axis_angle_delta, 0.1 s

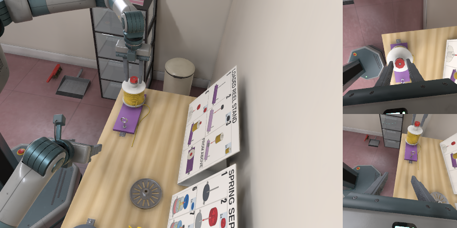R 469 -213 942, 12 66 -74, 98 -18 0, 81. L 602 135 945, 0 0 -100, 99 -14 0, 46. Base. Camera 667 -726 1668, 9 68 -73, 99 -2 10

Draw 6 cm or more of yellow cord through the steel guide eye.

left position: 0.0 0.0 0.0; rotation: 0.01 0.01 1.00 5.8
base: 0.0 0.0 0.0
